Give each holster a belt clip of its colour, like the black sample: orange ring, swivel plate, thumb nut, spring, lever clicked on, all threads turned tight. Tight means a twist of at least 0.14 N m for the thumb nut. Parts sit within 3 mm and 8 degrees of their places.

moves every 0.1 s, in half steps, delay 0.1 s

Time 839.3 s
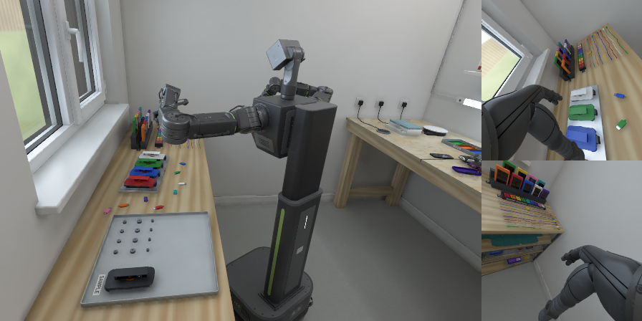C524 R542610685500600500435500576080t513489603i520590604m505589605r492534555l482533550e632575666 L421610575500600500566500425081t512511603i520411604m506411606r492466555l482467550e455581485

hold
hold
hold
hold
hold
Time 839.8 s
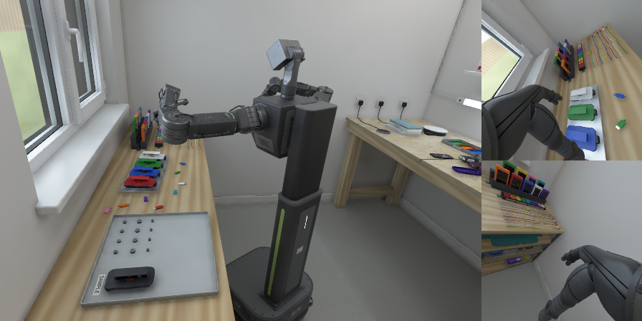C524 R542610685500600500435500576080t513489603i520590604m505589605r492534555l482533550e633575666 L421610575500600500566500425081t512511603i520411604m506411606r492466555l482467550e455581485

hold
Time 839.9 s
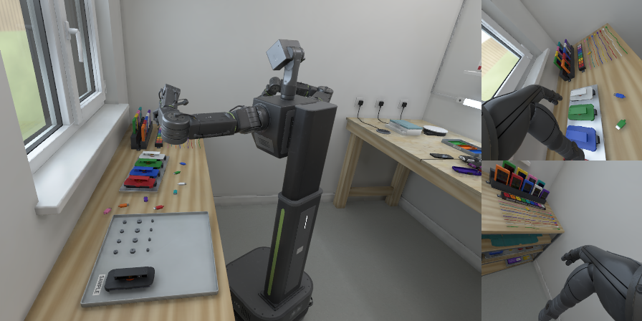C524 R542610685500600500435500576080t513489603i520590604m505589605r492534555l482533550e633575666 L421610575500600500566500425081t512511603i520411604m506411606r492466555l482467550e455581485

hold
hold
hold
hold
hold
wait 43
done
